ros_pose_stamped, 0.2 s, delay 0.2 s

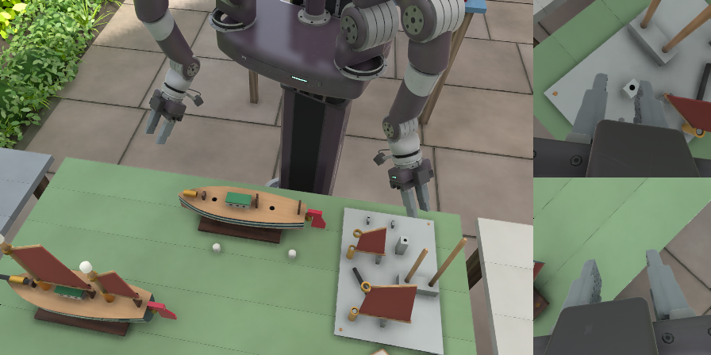R 358 -270 167, 60 -17 -79, -27 -96 0, 47. L 215 459 164, 31 53 -79, 87 -50 0, 30. Base. Camera 900 433 1028, -53 -32 -79, -52 86 0
right_pose: {position: {x: 0.3581, y: -0.2704, z: 0.1667}, orientation: {x: 0.936, y: -0.131, z: 0.325, w: 0.044}}
right_gripper: {position: 0.0468}
left_pose: {position: {x: 0.2151, y: 0.4588, z: 0.1644}, orientation: {x: -0.818, y: -0.473, z: -0.284, w: 0.162}}
left_gripper: {position: 0.0299}
base: {forward: 0.0000, left: 0.0000, turn_left: 0.000}

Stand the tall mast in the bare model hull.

right_pose: {position: {x: 0.3585, y: -0.2706, z: 0.1665}, orientation: {x: 0.936, y: -0.131, z: 0.324, w: 0.043}}
left_pose: {position: {x: 0.2155, y: 0.4586, z: 0.1644}, orientation: {x: -0.818, y: -0.472, z: -0.284, w: 0.163}}
base: {forward: -0.0230, left: 0.0617, turn_left: -0.067}
